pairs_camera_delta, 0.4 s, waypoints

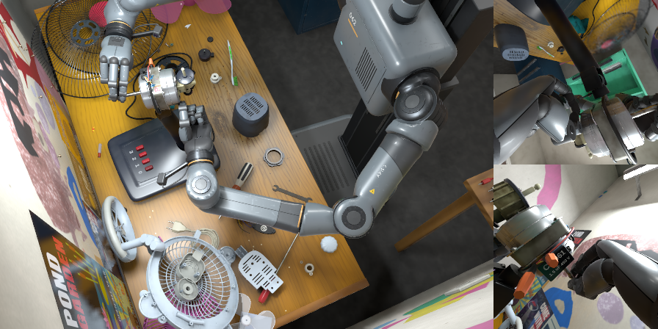R -291 -159 1120, -10 97 22, 11 23 -97, 1, tips 17 39 123, 24 55 124, 6 56 124, -14 43 56. L -151 -152 1155, -24 -93 -27, -10 30 -95, 0, tips 17 -39 107, 24 -50 109, 6 -45 65, -13 -42 58. Base. Camera 1384, 4 -38 -93

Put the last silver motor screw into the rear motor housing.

R: position x=+1 y=-1 z=+1 rotation rx=+0.1 ry=+0.2 rz=-0.1 grip=-1 thumb thumb_x=+5 thumb_y=+26 thumb_z=-12 index index_x=-1 index_y=-18 index_z=-8 middle middle_x=+0 middle_y=-13 middle_z=-6 ring ring_x=+0 ring_y=+0 ring_z=+0 | L: position x=-5 y=+2 z=-3 grip=+1 thumb thumb_x=+1 thumb_y=-2 thumb_z=-1 index index_x=+0 index_y=+2 index_z=-2 middle middle_x=+0 middle_y=+0 middle_z=+0 ring ring_x=+0 ring_y=+1 ring_z=+1 | base forward=+0 left=+0 turn_left=+0.0
